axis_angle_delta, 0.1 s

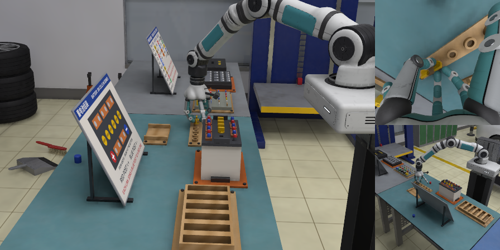R 474 -527 40, 0 0 -100, 100 -10 0, 20, tips 0 -18 147, 113 -37 129, 11 15 146, -10 14 146, -113 -37 129. Base. Camera 587 1311 684, -4 -94 -34, -100 4 1

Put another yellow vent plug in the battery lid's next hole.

position: 0.0 0.0 -0.3; rotation: -0.77 -0.13 0.63 0.2; index: 0.0 0.0 0.0; middle: 0.1 0.0 0.0; ring: 0.0 0.0 0.0; little: 0.0 0.0 0.0
base: 0.0 0.0 0.0
